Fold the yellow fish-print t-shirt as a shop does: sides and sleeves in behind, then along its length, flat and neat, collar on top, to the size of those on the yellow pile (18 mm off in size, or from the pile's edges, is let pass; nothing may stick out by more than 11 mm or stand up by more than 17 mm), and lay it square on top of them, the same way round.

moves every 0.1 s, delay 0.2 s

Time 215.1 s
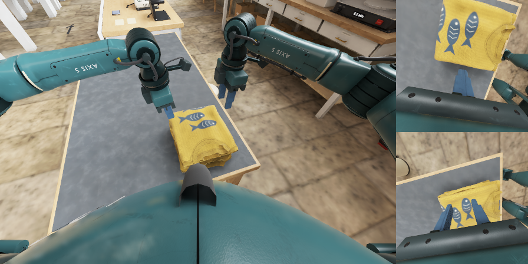C552 R520593356497600499531500405044e580548310 L476593340512599507531503405000e400544305 E500552

hold
L500502502500500500512
L501504504499500501524
L502507506
L502509508498500501525
L502512509498500501500
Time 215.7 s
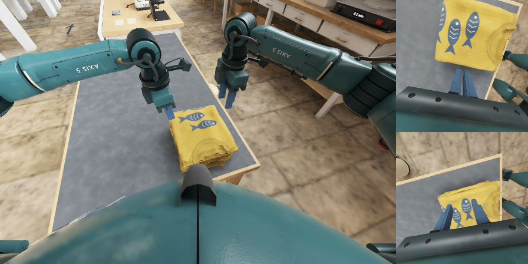C552 R521593355497600499531500405044e580548310 L476594340512599507531503405011e401544305 E500552

L502513510498500502519
L503515510498500502500
L503516510499500502500
L502517510499500502500
L502518509499500502500
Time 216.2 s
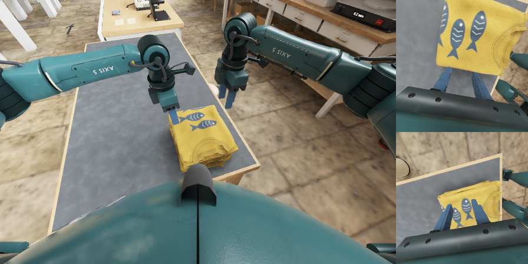C552 R520593355497600499531500405044e580548310 L477600345509600503531500405048e406547307 E500552

L502518508499500502500
L502517506500500502500
L501516504
L500515502
L500514501
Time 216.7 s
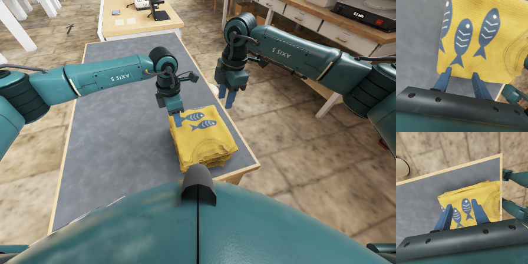C552 R520593355497600499531500405044e580548310 L478609350505600501531499405048e412550309 E500552

L500512500
L500510500
L500508500
L500506500
L500505500
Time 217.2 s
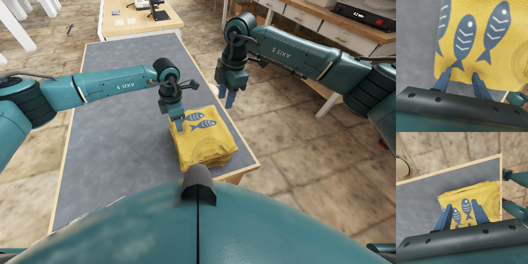C552 R520593355497600499531500405044e580548310 L479616350505600502531500405048e413553309 E500552

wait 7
L499504500
L499505500
hold
hold
L500502499
L500499499
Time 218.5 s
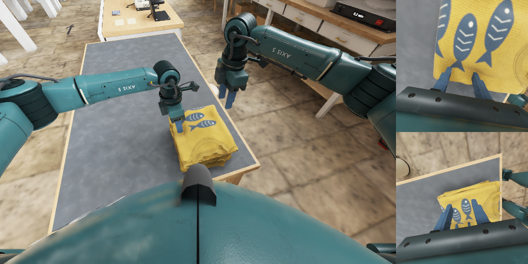C552 R520593356497600499531500405044e580548310 L479617351506600502531500405048e413554309 E500552

L499495500
L499490500
L500485500
L500482500
L500480500
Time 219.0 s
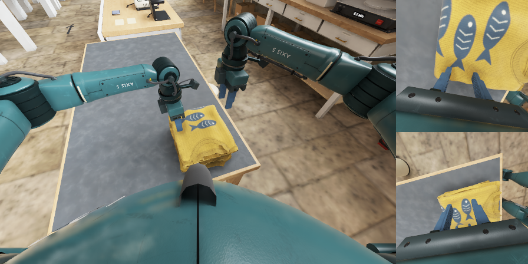C552 R520593355497600499531500405044e580548310 L478614350505600502531500405048e413553309 E500552

L499480498
L498481496500500499500
L497481495501500498500
L497481493501500498500
L496482492501500498500e488489496
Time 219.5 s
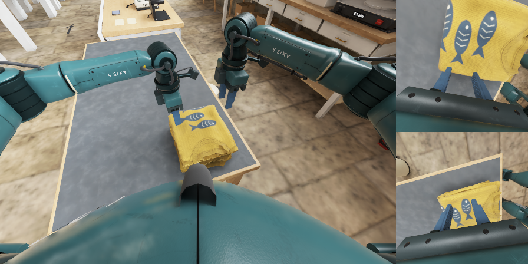C552 R520593355497600499531500405044e580548310 L478604349506600502531500405048e411548309 E500552

L495484491501500498500
L494486490502500497500
L495489490
L495491491502500498500
L496494493502500499500
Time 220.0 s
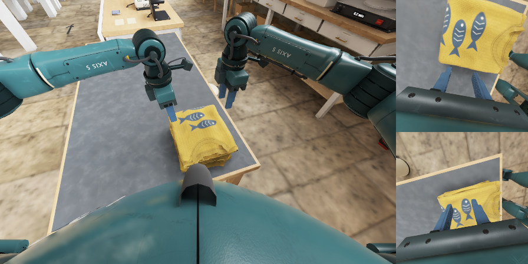C552 R520593355497600499531500405044e580548310 L475595344511599505531502405048e404544307 E500552

L497496495
L499498497
L500499499500500499500
hold
L500501500500500500500
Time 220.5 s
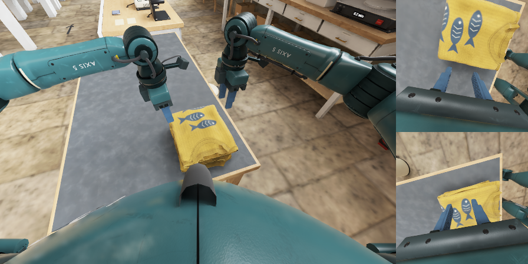C552 R520593355497600499531500405044e580548310 L474593341512599507531503405048e400543304 E500552

hold
R502502500
R503505499
R505507498
R507509497
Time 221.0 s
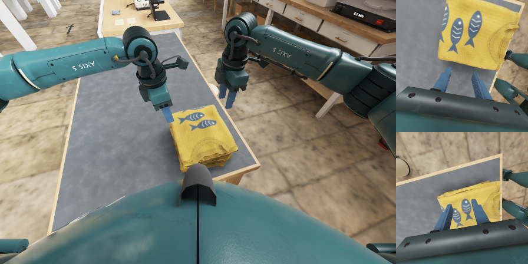C552 R521593355497600499531500405044e580548310 L474593342512599508531503405048e400543304 E500552

R509512497500500499500
R509514496
R509516496500500499500
R509518496
R508520496501500499500
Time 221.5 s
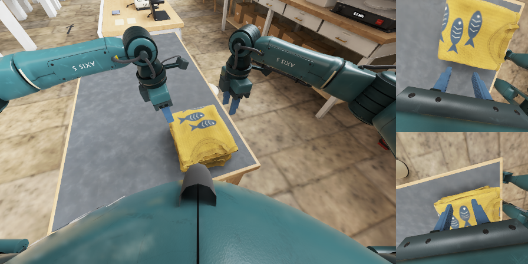C552 R525599354498600499532500405044e584550308 L474593342512599508531503405048e400543304 E500552

R507521496
R506521497500500499500
R505521497500500499500
R503520497
R502519497
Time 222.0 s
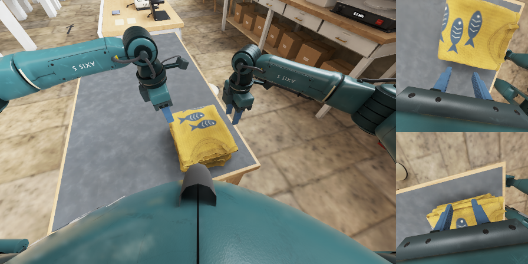C552 R529610352499600499532500405044e587555306 L474593342512599508531503405048e400543304 E500552

R501518498
R500515499
R498512498
R497508499
R496505499
